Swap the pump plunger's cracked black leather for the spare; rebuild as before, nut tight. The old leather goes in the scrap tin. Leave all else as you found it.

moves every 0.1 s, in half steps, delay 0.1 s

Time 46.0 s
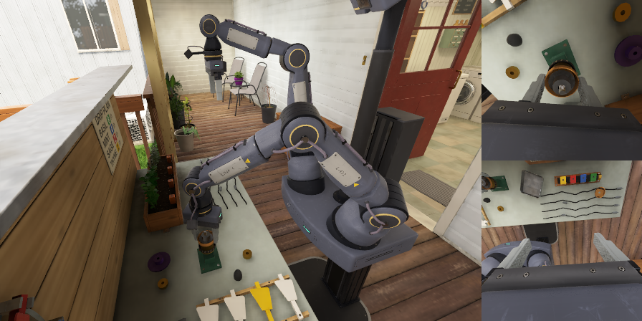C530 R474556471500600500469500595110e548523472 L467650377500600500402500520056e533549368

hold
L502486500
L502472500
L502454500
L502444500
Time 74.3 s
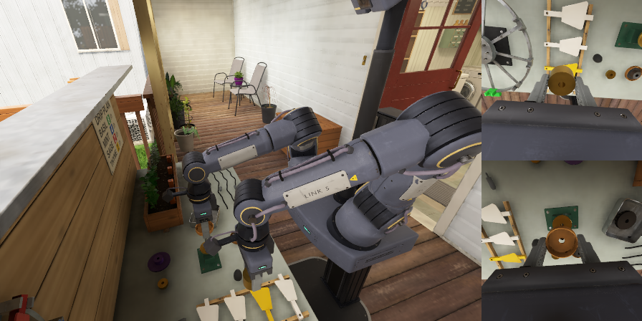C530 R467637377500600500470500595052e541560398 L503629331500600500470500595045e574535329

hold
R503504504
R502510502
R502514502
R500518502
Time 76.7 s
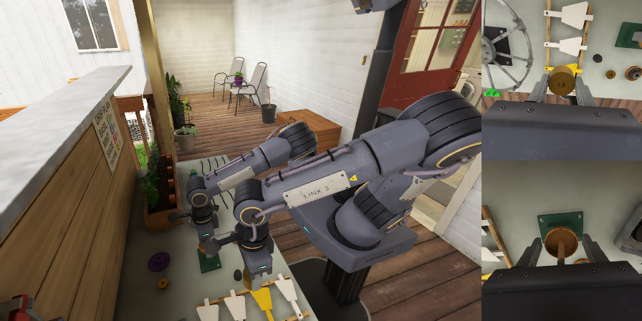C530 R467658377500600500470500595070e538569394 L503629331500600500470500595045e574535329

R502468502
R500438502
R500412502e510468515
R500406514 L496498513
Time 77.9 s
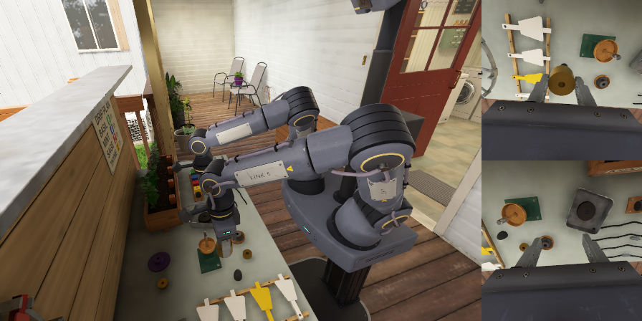C530 R466633410500600500470500595070e541549407 L483632357500600500470500595045e554541334

R499486617e480472541 L431508593
R500486611e478474542 L442508577
R500486613e474476546 L458506559
R502488595e477482540 L477502534
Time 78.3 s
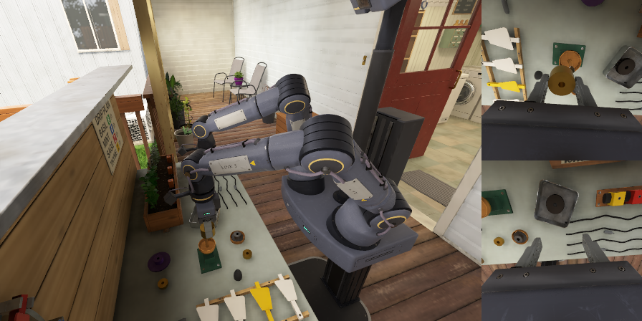C530 R466631434500600500470500595070e537542416 L469634374500600500470500595045e539548344

R502490572 L492500515
R502492542 L500496502
hold
R501498504
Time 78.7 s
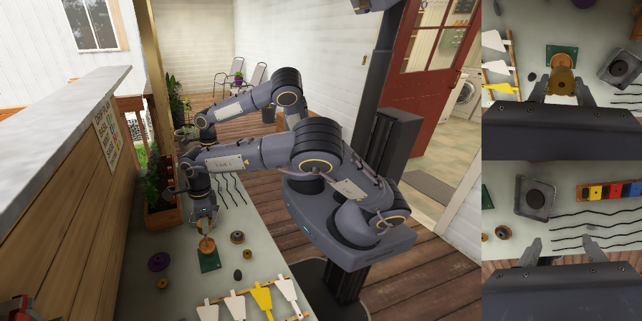C530 R466629448500600500470500595070e534539424 L467634377500600500470500595045e535550347

hold
R502500500
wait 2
R504500497
R503500495 L502496500
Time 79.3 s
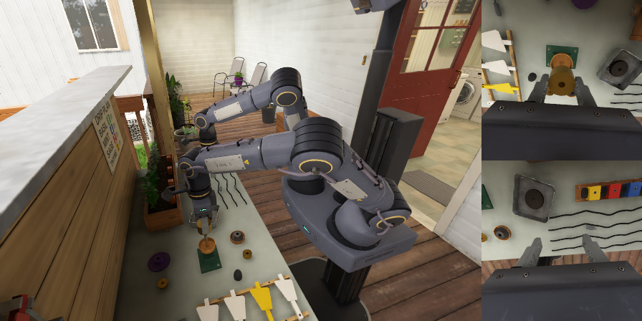C530 R466629448500600500470500595070e534539424 L467634377500600500470500595045e535550347

hold
hold
hold
L502502500
L502508500
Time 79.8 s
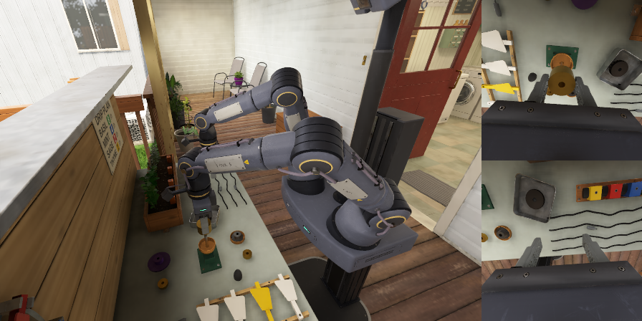C530 R466629447500600500470500595070e534539424 L467634377500600500470500595045e535550347

L502512500
L502516500
L504528501
L504540501
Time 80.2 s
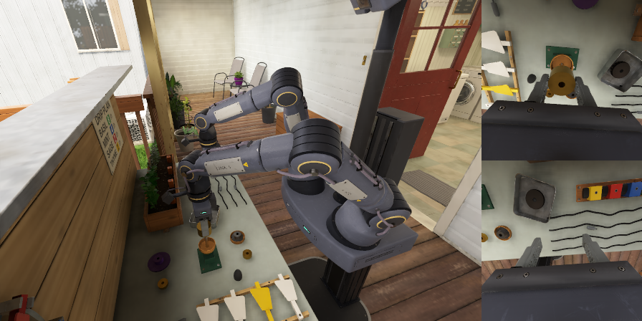C530 R466629447500600500470500595070e534539424 L467637377500600500470500595045e535551347

L502548502
L502550500
L502546500
L502536500
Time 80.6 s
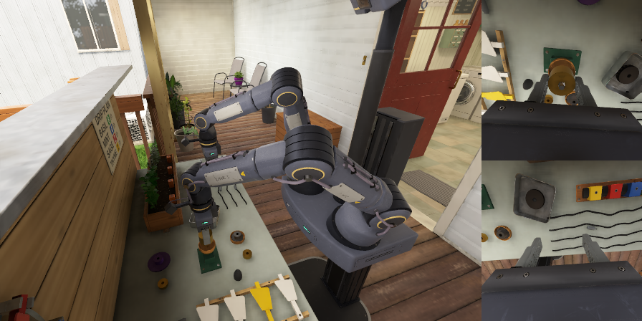C530 R466629447500600500470500595070e534539424 L467648377500600500470500595045e531555347

L502524502
L502512502
hold
hold
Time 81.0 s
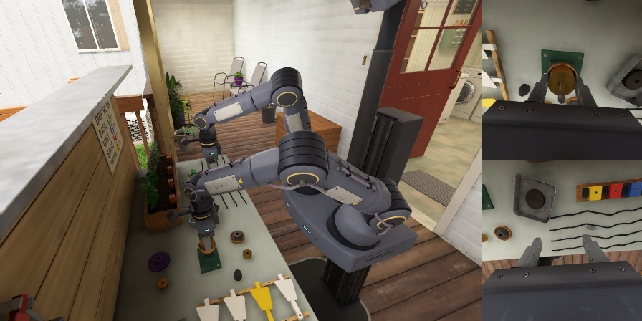C530 R466629447500600500470500595070e534539424 L467654377500600500470500595045e529557347

L502500500500500500514
hold
hold
hold
hold
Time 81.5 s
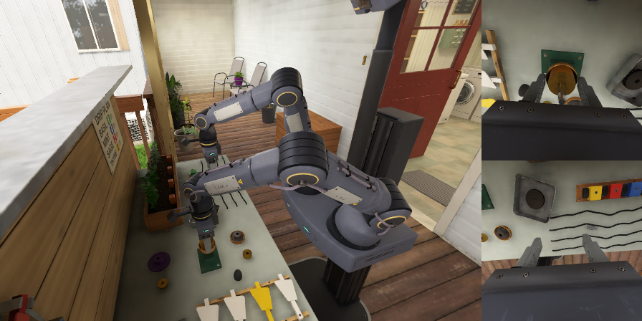C530 R466629447500600500470500595070e534539424 L467654377500600500470500595059e529557347

hold
L502496500
L502480500
L502460502500498500500
L505434503500492500500
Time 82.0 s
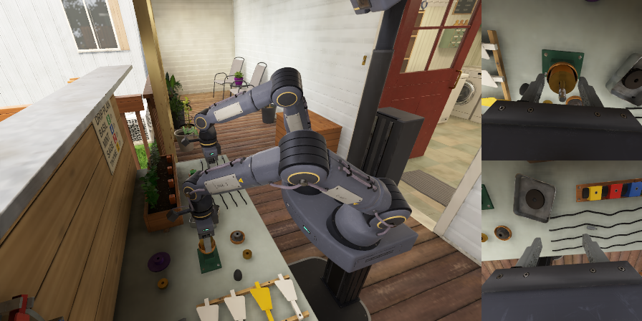C530 R466629447500600500470500595070e534539424 L467652377500600500469500595059e530557347

L511424506500484500500
L529440522500476500500e529466504
L550470541500470500500
L567498557500468500500
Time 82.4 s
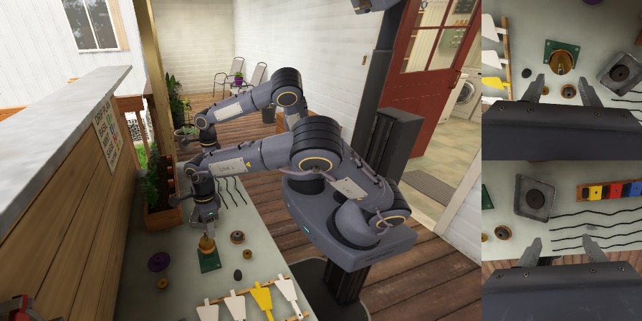C530 R466629447500600500470500595070e534539424 L471639380500600500457500590059e535550348

L574520562500466500515
L569548557500468500500
L559570548500468500500
L548584540502466500500
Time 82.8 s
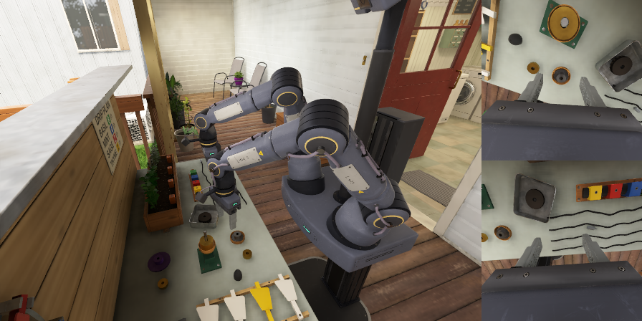C530 R466629447500600500470500595070e534539424 L485646392500600500437500577071e540544354

L539582531502468500500
L525568519500472500500
L511546508500480500500
L505524503500488500500
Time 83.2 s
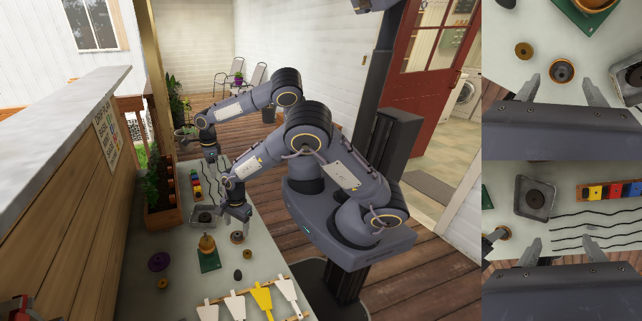C530 R466629447500600500470500595070e534539424 L492662398500600500421500562074e535547362

R504498499 L504508501
hold
hold
L500512500500500500494
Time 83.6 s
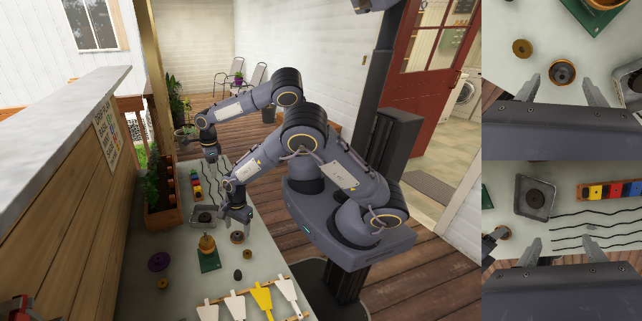C530 R466629447500600500470500595070e534539424 L492664398500600500419500559074e533548364

L500526500e484520498
L502536500
L502536500
L502528500
